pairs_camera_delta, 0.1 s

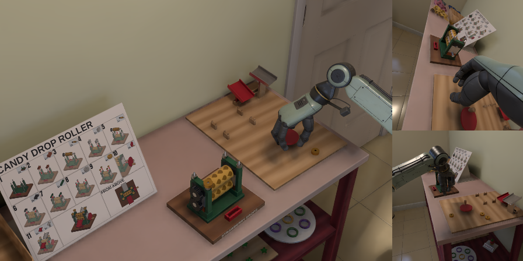R 295 38 1839, -1 76 65, -99 9 -11, 29, tips 19 32 149, 30 80 150, 8 80 150, -13 48 80. Base. Camera 1358, 0 -75 -66

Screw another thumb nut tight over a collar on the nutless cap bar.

position x=+35 y=-2 z=+37 rotation rx=+0.5 ry=-2.3 rz=-2.7 grip=-1 thumb thumb_x=+0 thumb_y=+0 thumb_z=+0 middle middle_x=+0 middle_y=+0 middle_z=+0 ring ring_x=+0 ring_y=+0 ring_z=+0 | base forward=+0 left=+0 turn_left=+0.0
